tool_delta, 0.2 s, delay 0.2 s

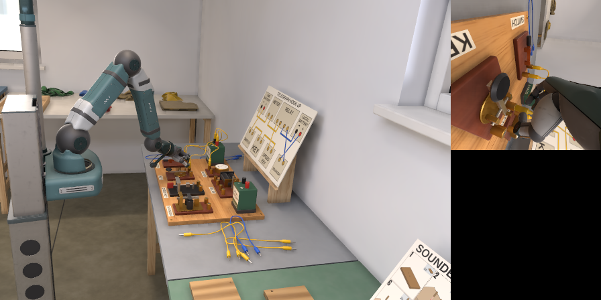R -111 685 1721, 80 60 4, -3 -2 100, 11, tips 18 28 106, 17 66 108, 6 43 74. Base. Camera 755, 2 33 94, 100 -7 0

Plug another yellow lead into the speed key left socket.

R456480460503507510501t500500500i500500500m500501501 B500500500
